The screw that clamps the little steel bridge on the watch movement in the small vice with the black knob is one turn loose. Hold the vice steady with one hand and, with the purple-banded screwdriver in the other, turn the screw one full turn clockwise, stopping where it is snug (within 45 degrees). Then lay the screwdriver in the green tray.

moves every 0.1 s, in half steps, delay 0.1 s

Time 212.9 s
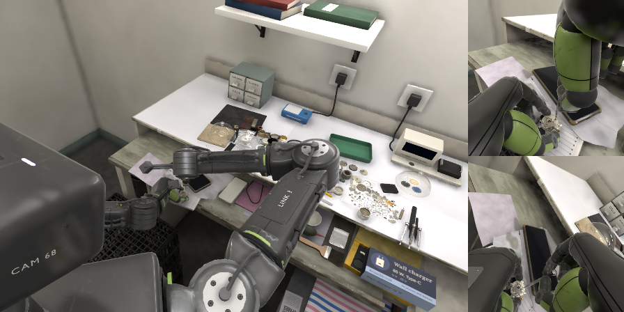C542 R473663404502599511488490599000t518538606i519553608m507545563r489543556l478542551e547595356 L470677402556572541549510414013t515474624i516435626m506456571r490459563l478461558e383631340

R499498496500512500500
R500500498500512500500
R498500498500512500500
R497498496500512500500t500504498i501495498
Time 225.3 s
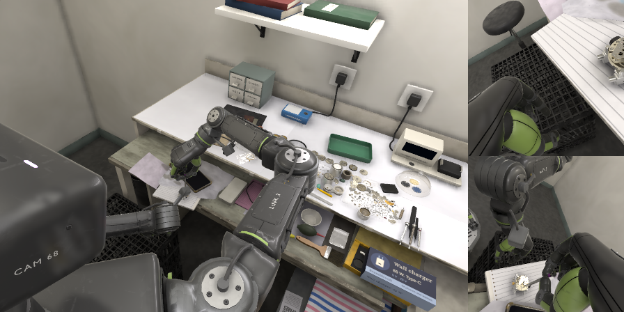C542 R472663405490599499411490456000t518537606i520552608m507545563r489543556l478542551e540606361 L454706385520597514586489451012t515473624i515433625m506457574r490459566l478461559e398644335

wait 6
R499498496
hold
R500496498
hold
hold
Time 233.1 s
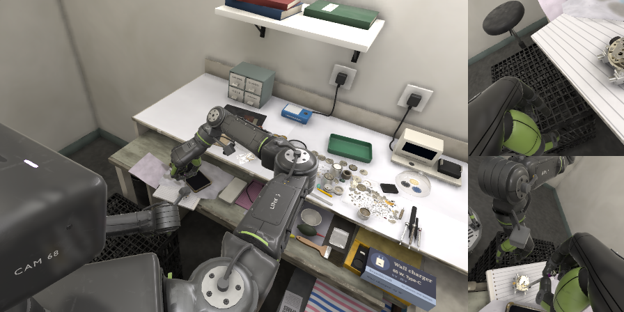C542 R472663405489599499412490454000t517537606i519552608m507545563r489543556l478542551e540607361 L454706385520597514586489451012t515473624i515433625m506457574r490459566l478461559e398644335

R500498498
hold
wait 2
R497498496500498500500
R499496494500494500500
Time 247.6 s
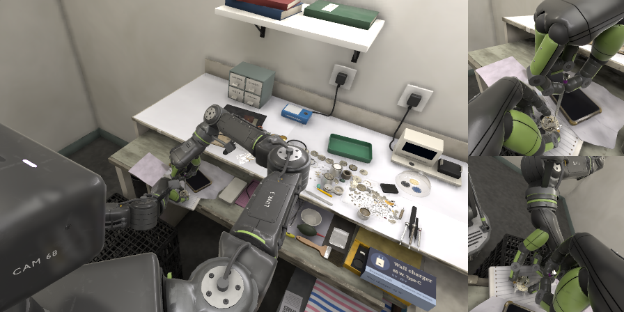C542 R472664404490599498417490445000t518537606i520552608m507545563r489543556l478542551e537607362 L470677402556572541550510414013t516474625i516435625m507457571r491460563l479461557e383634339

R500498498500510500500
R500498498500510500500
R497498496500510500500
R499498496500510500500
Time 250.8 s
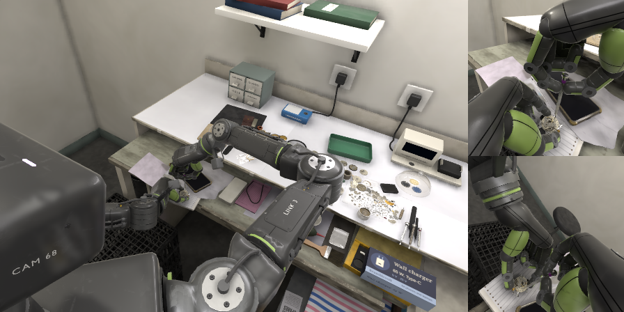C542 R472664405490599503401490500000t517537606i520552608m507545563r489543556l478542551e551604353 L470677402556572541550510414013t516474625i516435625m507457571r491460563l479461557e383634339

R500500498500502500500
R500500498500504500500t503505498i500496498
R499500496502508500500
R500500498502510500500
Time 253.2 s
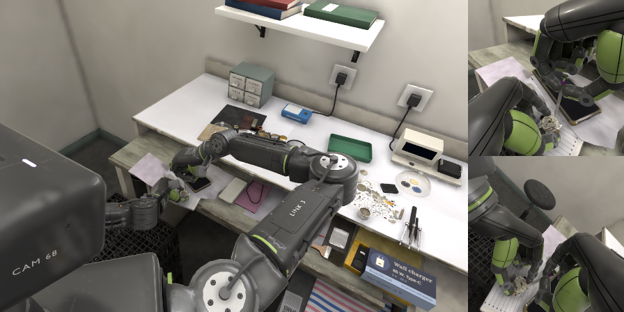C542 R472663405492599507408490537000t518537606i519552608m507545563r489543556l478542551e556599349 L470677402556572541550510414013t516474625i516435625m507457571r491460563l479461557e383634339

R498498498502510500500
R500498498502510500500
R499498496500510500500
R500500498500510500500
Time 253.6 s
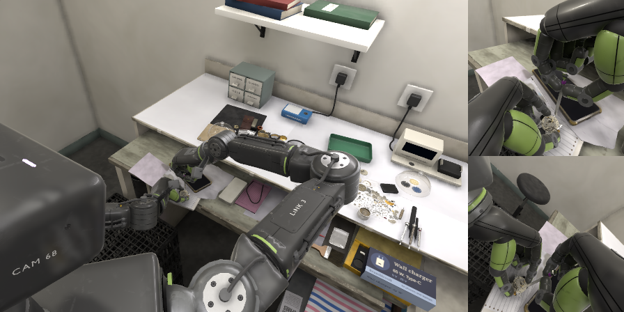C542 R472663405492599508411490544000t518537606i519552608m507545563r489543556l478542551e556598348 L470677402556572541550510414013t516474625i516435625m507457571r491460563l479461557e383634339

R498500498500510500500
R497498496500508500500e498488500
R499498496500508500500
R500498498502510500500
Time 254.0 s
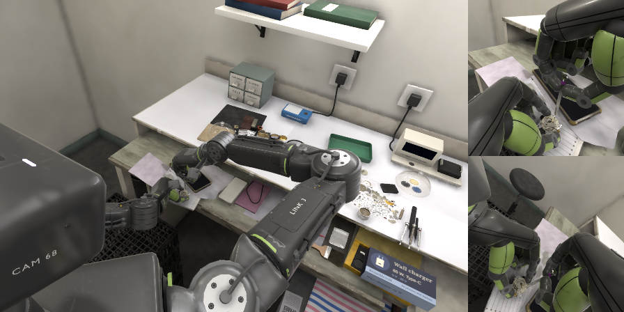C542 R472663405492599508414489550000t518537606i519552608m507545563r489543556l478542551e556595348 L470677402556572541550510414013t516474625i516435625m507457571r491460563l479461557e383634338

R500500498502510498500
R498500498500510498500
R498498498500510500500
R500498498500510500500
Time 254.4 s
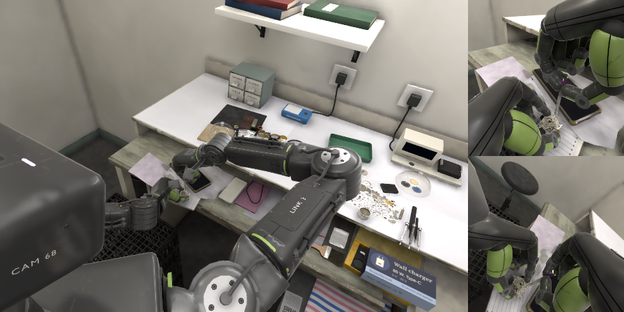C542 R472663405494599509418490557000t518537606i519552608m507545563r489543556l478542551e556594348 L470677402556572541550510414013t516474625i516435625m507457571r491460563l479461557e383634338

hold
hold
hold
R497498496502502500500
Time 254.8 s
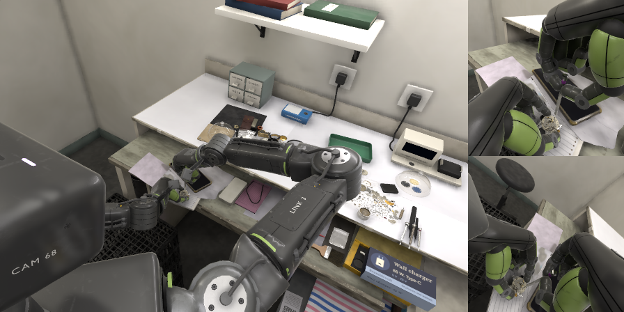C542 R472663405494599509420490559000t518537606i519552608m507545563r489543556l478542551e556594348 L470677402556572541550510414013t516474625i516435625m507457571r491460563l479461557e383634338

R497500496502506500500
R500500498500510500500
R500500498500512500500
R500498498500512500500
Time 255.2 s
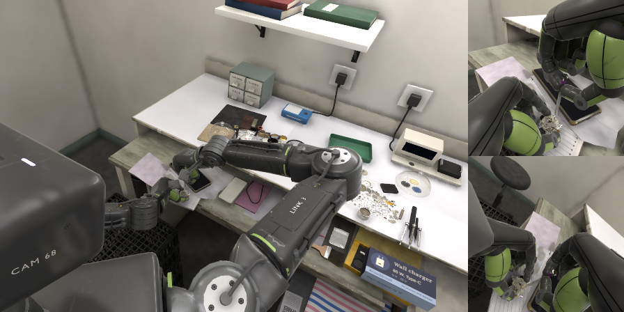C542 R472663405494599509424490564000t518537606i519552608m507545563r489543556l478542551e556594348 L470677402556572541550510414013t516474625i516435625m507457571r491460563l479461557e383634338

R500498498500512500500
R500500498500512500500
R498498498500512500500
R497498496500512498500
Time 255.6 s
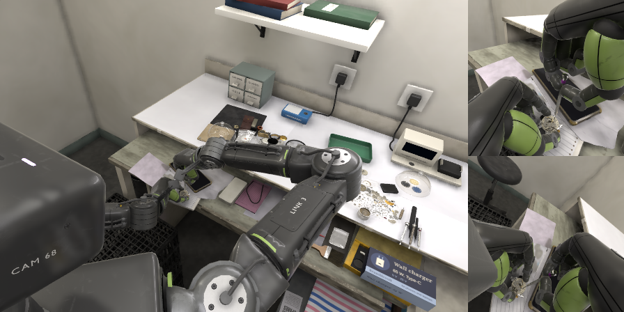C542 R472663405495599510429490569000t518537606i519552608m507545563r489543556l478542551e556595348 L470677402556572541550510414013t516474625i516435625m507457571r491460563l479461557e383634338

R497500496500512500500
R500500498502512500500
R500498498502512500500
R500498498500512500500
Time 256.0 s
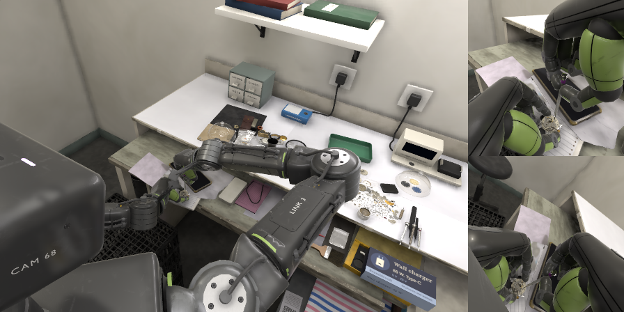C542 R472663405496599510435490575000t518537606i519552608m507545563r489543556l478542551e556596348 L470677402556572541550510414013t516474625i516435625m507457571r491460563l479461557e383634338

R498498498500512500500
R498498498500512500500
R500498498500512500500
R500498498502512500500
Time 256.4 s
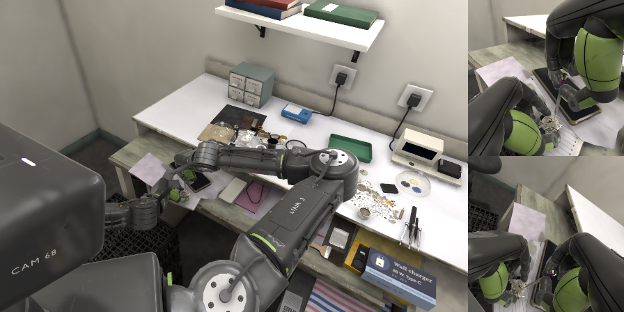C542 R472663405496599510442490581000t518537606i519552608m507545563r489543556l478542551e555596349 L470677402556572541550510414013t516474625i516435625m507457571r491460563l479461557e383634338

R497498496502512500500
R497498496500512500500
R500498498500512500500
R500498498500512498500
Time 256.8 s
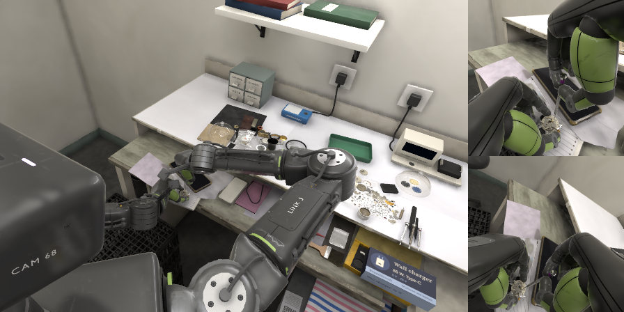C542 R472663405497599511451489586000t518537606i519552608m507545563r489543556l478542551e554597350 L470677402556572541550510414013t516474625i516435625m507457571r491460563l479461557e383634338

R500498498500512498500
R498498498500512500500
R498498498500512500500
R499498496500512500500e493494505
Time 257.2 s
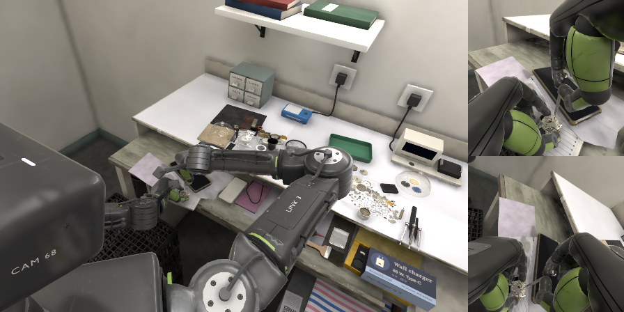C542 R472663405499599510459490591000t518537606i519552608m507545563r489543556l478542551e553597351 L470677402556572541550510414013t516474625i516435625m507457571r491460563l479461557e383634338

R499498496502512500500
R500498498502512500500
R500500498500512500500
R500498498500512500500
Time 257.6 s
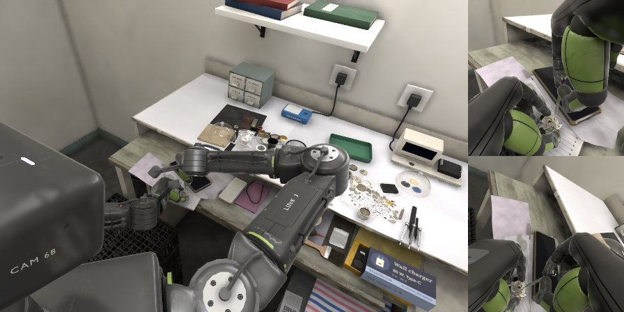C542 R473663405499599511466489594000t518537606i519552608m507545563r489543556l478542551e552596352 L470677402556572541550510414013t516474625i516435625m507457571r491460563l479461557e383634338

R498498498500512500500
R498498498500512500500
R500498498500512500500
R499498496500512498500
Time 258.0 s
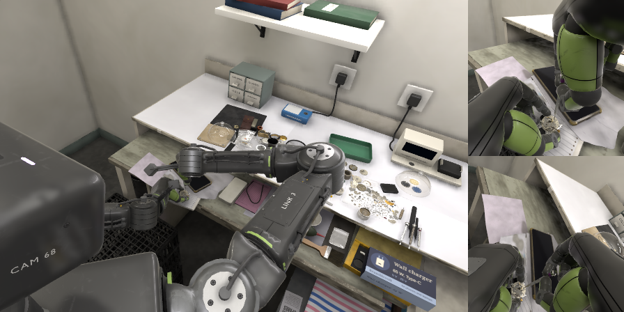C542 R473663405500599511476490597000t518537606i519552608m507545563r489543556l478542551e550597354 L470677402556572541550510414013t516474625i516435625m507457571r491460563l479461557e383634338

R499498496500512498500
R498498498500512500500
R498498498502512500500
R500498498502512500500
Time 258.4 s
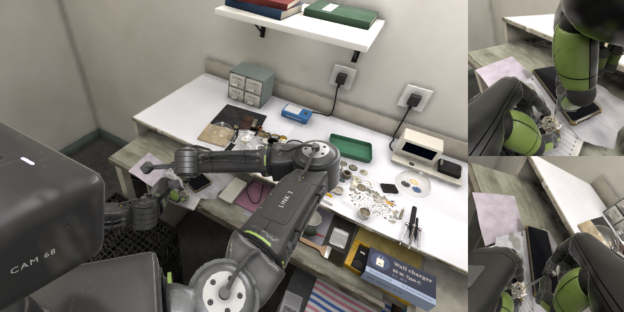C542 R473663405502599511485490598000t518537606i519552608m507545563r489543556l478542551e547597356 L470677402556572541550510414013t516474625i516435625m507457571r491460563l479461557e383634338

R499498496500510500500
R497498496500506500500
hold
R500498498
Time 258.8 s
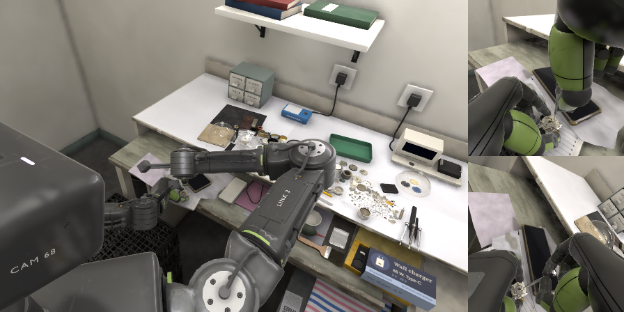C542 R473663404502599511490490599000t518537606i519552608m507545563r489543556l478542551e546597356 L470677402556572541550510414013t516474625i516435625m507457571r491460563l479461557e383634338

hold
hold
hold
R498496498
R498492498 Li500502499m500500499
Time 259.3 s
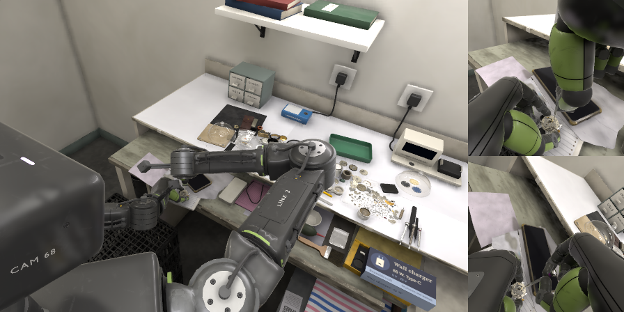C542 R473663404502599511490490599000t518537606i519552608m507545563r489543556l478542551e546597356 L470677402556572541550510414013t516474625i516435625m507457571r491460563l479461557e383634338

R498488498 Lt500499500i500501500
R500482498 Lt500501500i500499500m500500501
R500472498 Lt500503500i500497500m500500501
R502464498e507478493 Lt500506500i500495500
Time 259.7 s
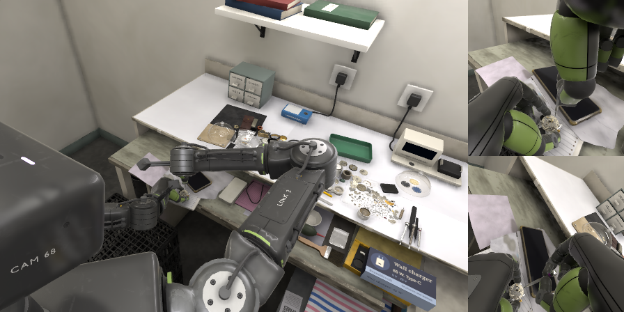C542 R473661405502599511490490599000t518537606i519552608m507545563r489543556l478542551e547596356 L470677402556572541550510414014t516475625i516434626m507457571r491460563l479461557e383634338

R508460500500494500500 Lt500508500i500492500m500500501r500500501l500500501
R515464505500488500500 L499496496t499508500m500500502r500500502l500500502
R527470513500482500500 L499488496t498506500
R536476517498476500500 L499478496m500500502r499500502
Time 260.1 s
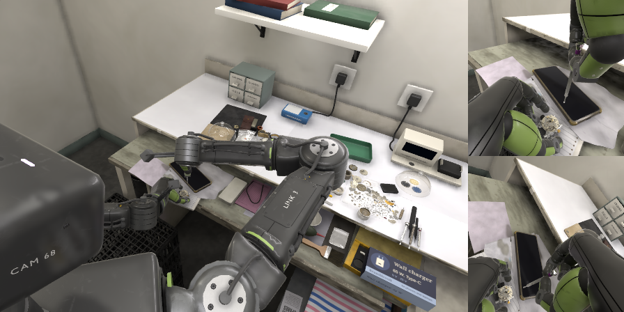C542 R475653406501599511484489598000t518537606i519552608m507545563r489543556l478542551e550593353 L470677402556572541550510414026t516483625i516426625m507457573r491460565l479461558e383634339

R543478520498472500500 L496470493t499498500l500500501
R545478522500470500500 L494468489t500493500i499505500
R545478522500468500500 L486470482498494500500
R543480520500470500500 L480476473496488499500t500494500e495488503
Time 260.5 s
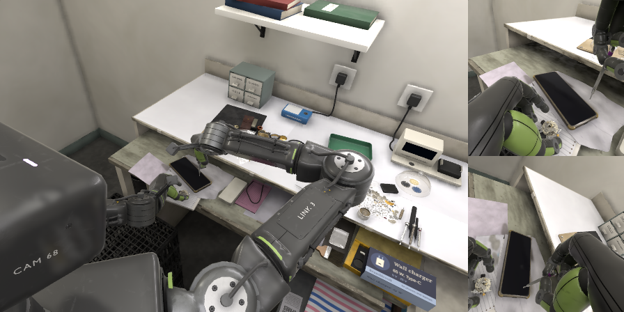C542 R486649411499599510461490592000t518537606i519552608m507545563r489543556l478542551e561594343 L468670400555572541551510415021t515479625i515429626m507457574r490460566l479461560e381632339

R527486511502482500500 L476486464493480497500t500496499i500503499m500500499r500500499l500500499
R509494502 L469496459489474496500t500500499i500501500m499500500r501500500l501500500
L465504456487470495500t500499500l501500500
R498498498500500500500 L463510456487468496500
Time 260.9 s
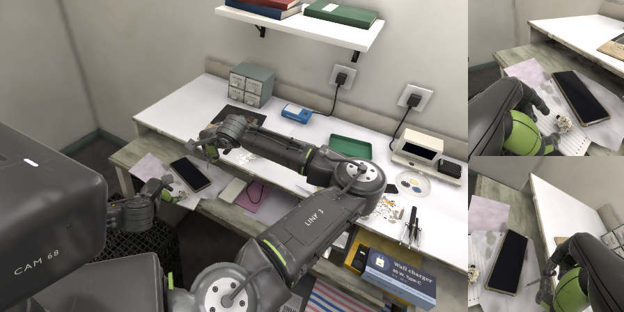C542 R490647413498599511454490588000t518537606i519552608m507545563r489543556l478542551e563595340 L463669393550574545564503423017t515476624i515431625m506457574r490460566l479461559e380632339

L465512456485466497500r499500500e509518494
L469516459483470497500t500497500i500503500e511516496
L475526468482476502500i500504499m500500499r500500499l500500499e513518495
L481536477476482505500t500499500i500501500m500499500r501500500l499500500e517518495
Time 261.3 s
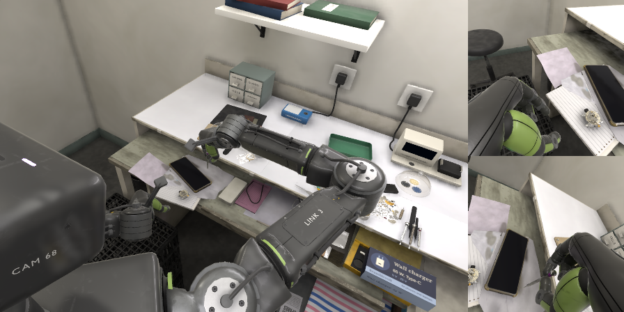C542 R490647413498599511454490588000t518537606i519552608m507545563r489543556l478542551e563595340 L455674384540579546580494441014t515474624i515433625m506457574r490460566l479461559e381637337

L487546488471488508500t500498499i500503499m500500499r500500499l500500499e520514496
L493554495469494510500t500501500i500499500m500500501r500500501l500500501e524512499
L496560499468498513500t500498500i500502500m500500499r500500499l501500500e529510500
L498560500466500513500r500500498l500500499
